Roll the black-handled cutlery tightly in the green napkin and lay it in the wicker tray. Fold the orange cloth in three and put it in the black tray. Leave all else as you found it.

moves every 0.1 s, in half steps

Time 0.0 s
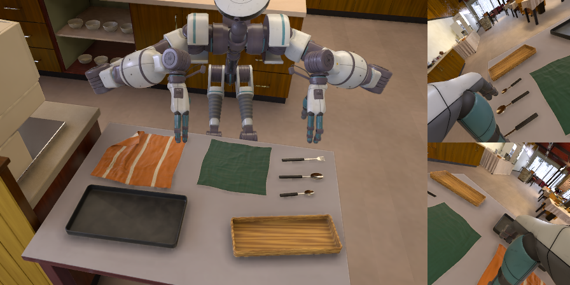C542 R473703499499600500502500400119t521486652i530630654m506630655e378696571 L596705503500600501498499600119t522514652i530370654m506370654e687697583

hold
Li499500500m500502500
Li497500500m500524498
Li495500500m500554482
Li493500499m502567454
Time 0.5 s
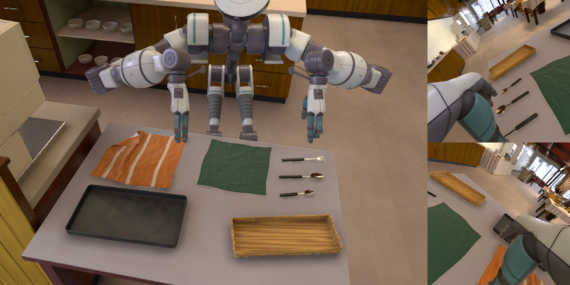C542 R473703499499600500502500400119t521486652i530630654m506630655e378696571 L596705503500600501498499600102t522514652i526371653m506411645e687697583

Lm503548448
Lm502521463
hold
Lm500502492
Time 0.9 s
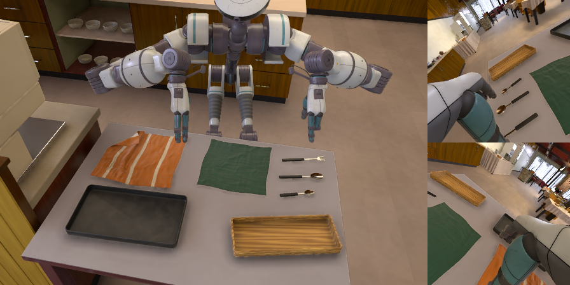C542 R473703499499600500502500400119t521486652i530630654m506630655e378696571 L596705503500600501498499600084t522514652i522374654m508445598e687697583

Lm500500494
Ri499500500m500498500
Ri497500500m500476498
Ri494500500m501446482
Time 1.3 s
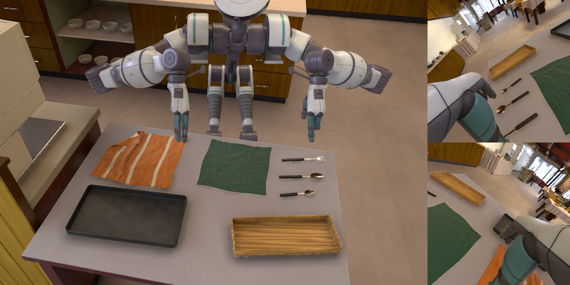C542 R473703499499600500502500400115t521486652i528629654m506615654e378696571 L596705503500600501498499600084t522514652i522374654m508445593e687697583

Ri493500499m502433454
Rm502452448
Rm502479463
hold
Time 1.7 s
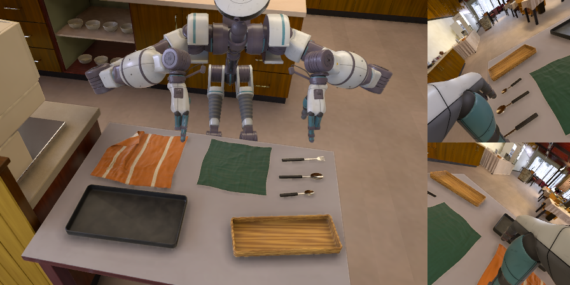C542 R473703499499600500502500400084t521486652i522626654m508555600e378696571 L596705503500600501498499600084t522514652i522374654m508445593e687697583

Rm501498492
Ri499499500m500500494 Li500501500
R509502496t500503501i499496500 L511504504500502500500t500497501i500504501
R526504490t500507501i500493500m500500498 L528510508500504500500t500493501i500507500
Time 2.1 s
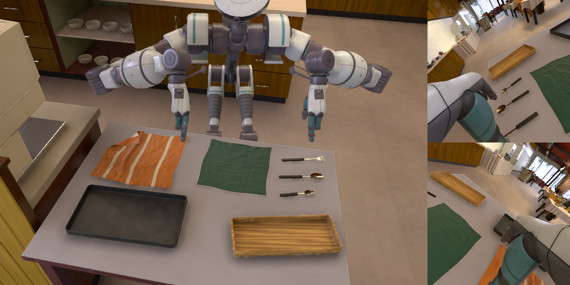C542 R474704499499600500502500400079t521488652i521619656m508555593e379696571 L598706504500600501499499600079t522512652i522381656m508445593e688697584

R555508482t500510501i500493499 L556518514500508500500t500490501i499506499
R584514473t500511501i500493499 L586528520500514500500t499489501i499507499
R605518464500498500500t500510500i500493499 L604536526500516502500t499490500i499507499
R614520460t500510500i500492500 L609536529498516502500t500490500i500509500
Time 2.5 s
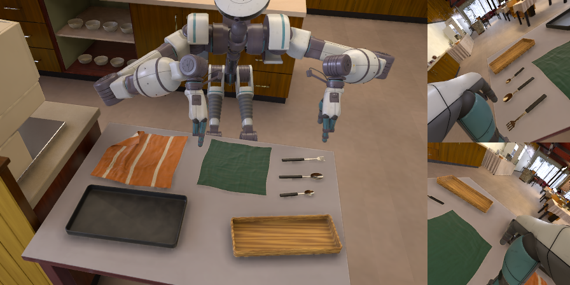C542 R493707492500600501503501400061t522501653i521610655m509554593e391700556 L616712508500600501509499600061t521499653i521390655m508445593e697692607

R616520460t500511500i500490496 L592530525498514502500t500489500i500510496
R616520460t500510499i501489491e591494422 L563520517498510500500t500491499i501511490
R616520460t500510493i502490485e583478432 L535512509500506500500t500490493i502510485
R616520458498498498500t502510486i503491484 Lt502490487i503509485
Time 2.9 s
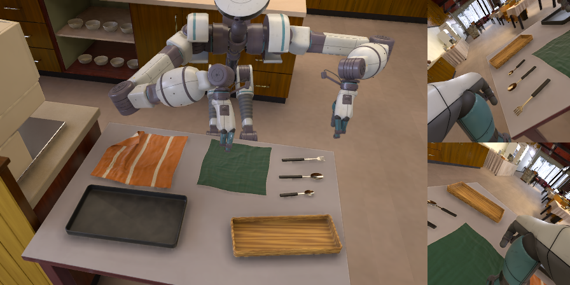C542 R518711483499600501503501400039t522515650i523595642m509554593e411699539 L628716511500600500515500599040t521485650i523405642m508445593e702681627

R616520458t502510483i502491490 Lt503490484i503509491
R616522460t502506487i502491496 Lt502494487i502509496
R616520460t501507492 L502500500t501493492i501509499
R616520460498498498500t500508497i501495500 Lt500492496
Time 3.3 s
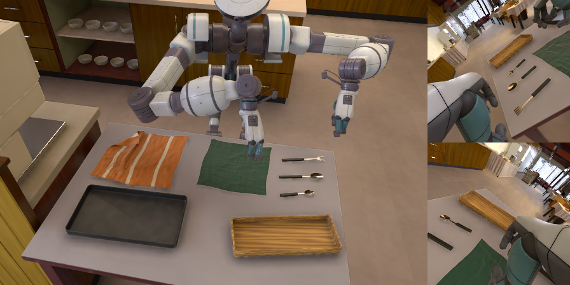C542 R543715475499600501504501400024t524525634i526585635m509554593e433698527 L628716511500600500515500599024t524475634i526416636m508445593e702681627

R614520460t500510499i500496500e603508467 Lt500490498
R606518462t500508500
R586516471t500497499i500497499 Lt500501500
R559510479t500499499i501494498m500500497 Lt501501499i501504498m500500499
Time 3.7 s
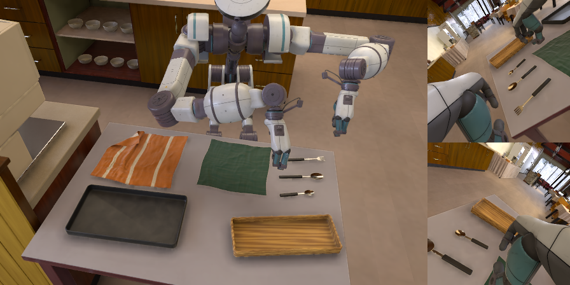C542 R564719467499600501505501400017t524531633i526581635m509554593e454698521 L629716511500600500515500599017t524469633i526418635m508445593e702681627

R532504487t500499500i500499500m500500501 Lt500502500i500501500m500501500
Rt500503501i500502501m500500501 Lt500496500
R500500498t500502500i500503501 Lt500499501
Rt500503499i500497499m500500499 Lt500496499i501504498m500500498
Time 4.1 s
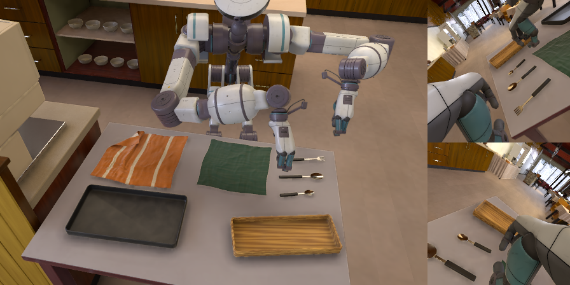C542 R566719466500600500505500400015t524533633i526581635m509554593e458698520 L628716511500600500515500599015t524467633i526419635m508446593e702681627

Rt500501500i499500500m499500500 Lt500499500i500499500m500499500
R505506503t500501500i500501500m499500500 Lt500498500i500499500
R510518510m500500501 Lm500500501
R522536518
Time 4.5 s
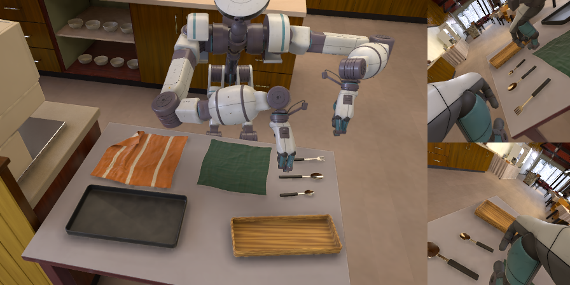C542 R568722468500600500504500400013t524534633i526582635m508554593e459699520 L628716511500600500515500599013t524465633i526419635m508446593e702681627

R532550524
R532550526
R525540521e508498498
R513522511e499482496
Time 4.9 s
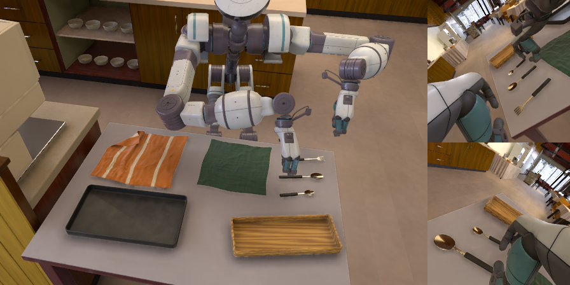C542 R574732472500600499505499400013t524534633i526582635m508554593e462702521 L628716511500600500515500599013t524465633i526419635m508446593e702681627

R503506505e497486497
hold
hold
R502500500i500501500
R515508501t500498500i499502500e507484496
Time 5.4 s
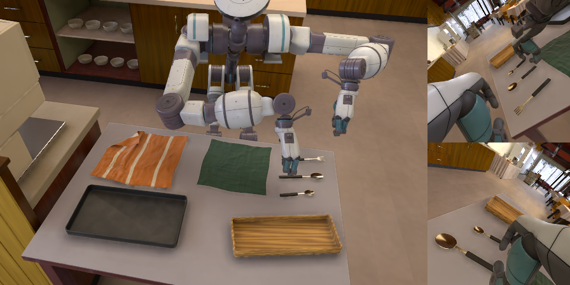C542 R574732473500600500505500400013t524534633i526582635m508554593e462701520 L628716511500600500515500599013t524465633i526419635m508446593e702681627

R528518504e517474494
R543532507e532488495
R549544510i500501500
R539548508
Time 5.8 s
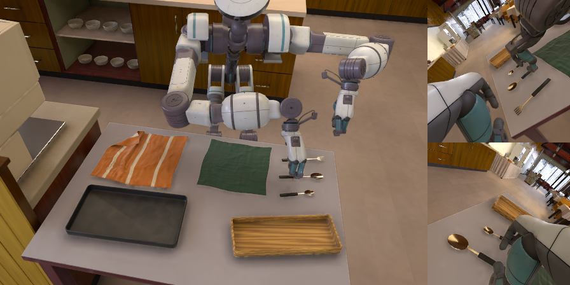C542 R582738474500600500505500400016t524533633i525584635m508554593e468699519 L628716511500600500515500599013t524465633i526419635m508446593e702681627

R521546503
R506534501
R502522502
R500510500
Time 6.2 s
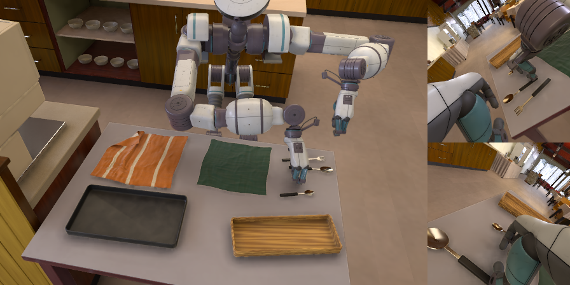C542 R585746474500600500505500400016t524533633i525584635m508554593e470702520 L628716511500600500515500599013t524465633i526419635m508446593e702681627

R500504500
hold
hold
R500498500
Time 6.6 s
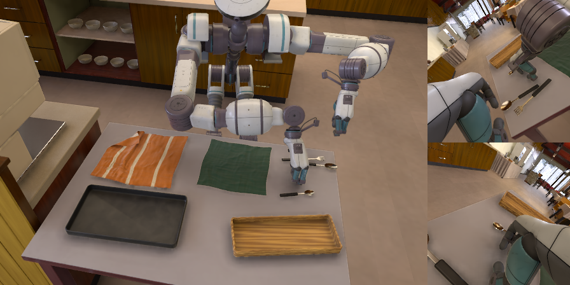C542 R585746474500600499505499400016t524533633i525584635m508554593e470702520 L628716511500600500515500599013t524465633i526419635m508446593e702681627

R500488500
R498474500
R492454500
R480442500
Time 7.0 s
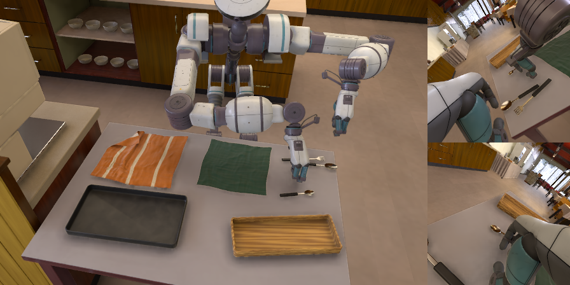C542 R584741474500600499505499400016t524533633i525584635m508554593e470699519 L628716511500600500515500599013t524465633i526419635m508446593e702681627

R465442498
R452452496
R456468497
R469482499e472496502
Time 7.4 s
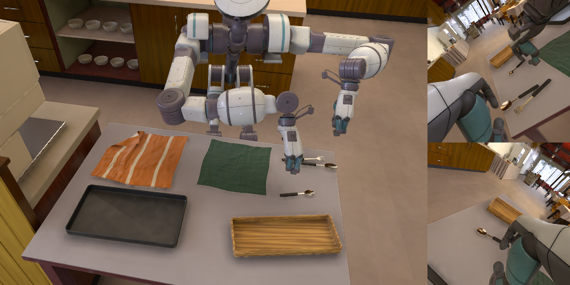C542 R576731474500600499504499400016t524533633i525584635m508554593e462694519 L628716511500600500515500599013t524465633i526419635m508446593e702681627

R485492499e488506503
Re496504501
hold
hold
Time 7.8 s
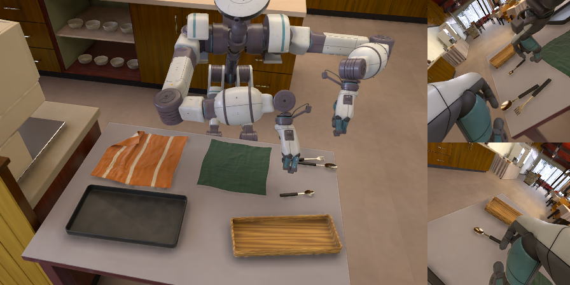C542 R574730474500600500505500400016t524533633i525584635m508554593e460695519 L628716511500600500515500599013t524465633i526419635m508446593e702681627

R489490498
R477478499
R461460498
R449448499
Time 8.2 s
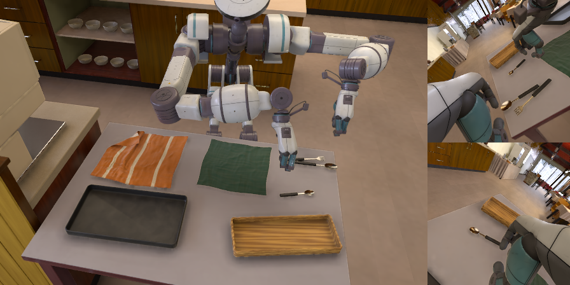C542 R570725474500600499505499400016t524533633i526584635m508554593e456692520 L628716511500600500515500599013t524465633i526419635m508446593e702681627

R442440497
R444444496
R456456497
R473472498
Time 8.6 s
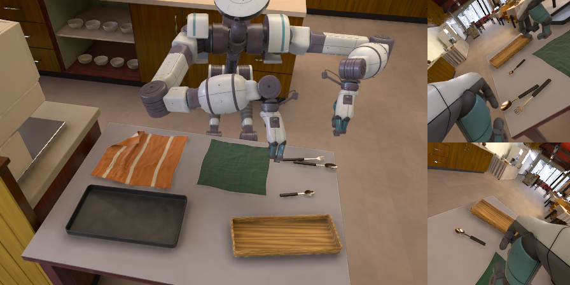C542 R558714473500600499505499400016t524533633i525584635m508554593e446686521 L628716511500600500515500599013t524465633i526419635m508446593e702681627

R487488499
hold
hold
hold
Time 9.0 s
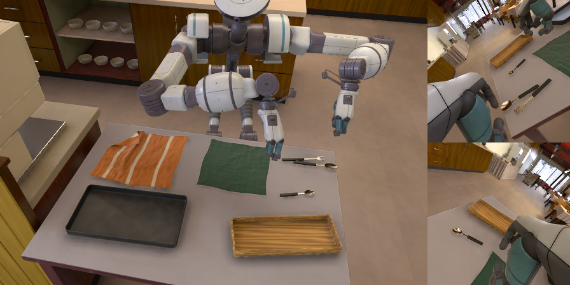C542 R556712473500600500504500400016t524533633i526584635m508554593e445685522 L628716511500600500515500599013t524465633i526419635m508446593e702681627

R508516500500498500500
R518536498
R531560493500496500500
R539574491500496500500
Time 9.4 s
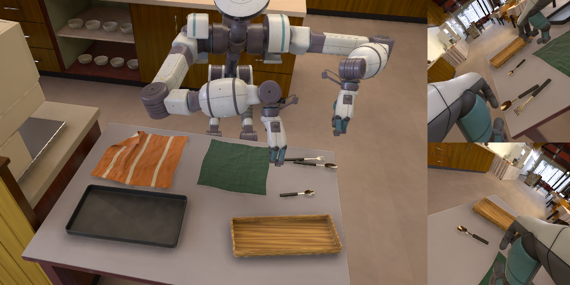C542 R561721472500600500507500400016t524533633i526584635m508554593e447689521 L628716511500600500515500599013t524465633i526419635m508446593e702681627

R534566495500496500500e524540499
R524546497
R510522498
R504506499
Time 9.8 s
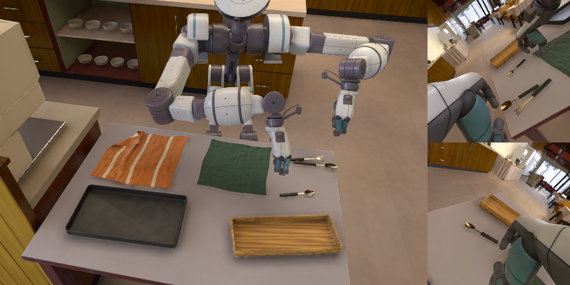C542 R565730471500600500508500400016t524533633i526584635m508554593e452695521 L628716511500600500515500599013t524465633i526419635m508446593e702681627

hold
hold
B499500500
B491503499
B477508497
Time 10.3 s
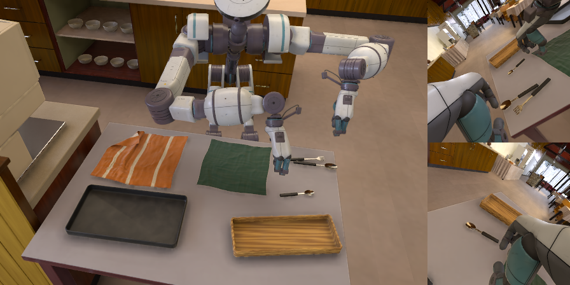C542 R565731473500600500508500400016t524533633i526584635m508554593e452695522 L628716512500600501515499599013t524465633i526419635m508446593e702681628

B462513495
B453516495
B451516495
B458514495
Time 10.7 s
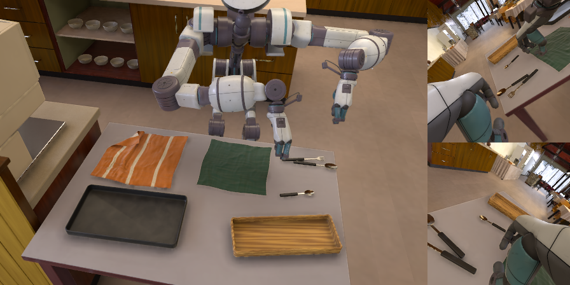C542 R569729493500600499506499400016t524533633i526584635m508554593e455695542 L633715532500600500517500599013t524465633i526419635m508446593e708681644

B471510496
B487504498
hold
hold
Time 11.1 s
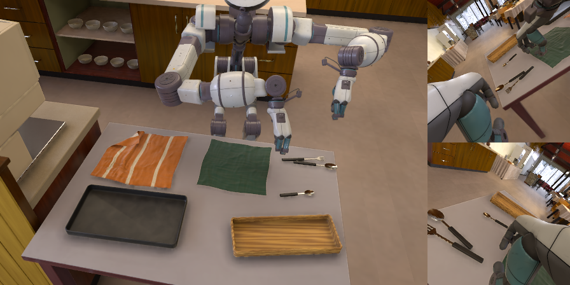C542 R570730498500600500506500400016t524533633i526584635m508554593e457695550 L633716536500600500517500598013t524465633i526419635m508446593e710681651

hold
hold
hold
hold
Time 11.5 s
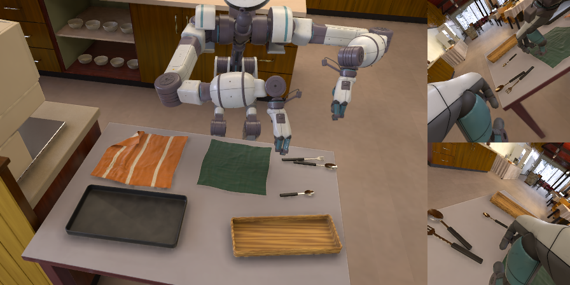C542 R570729498500600500506500400016t524533633i526584635m508554593e457695550 L634716536500600500517500598013t524465633i526419635m508446593e710681650

hold
R489492499
R479478499
R463460499
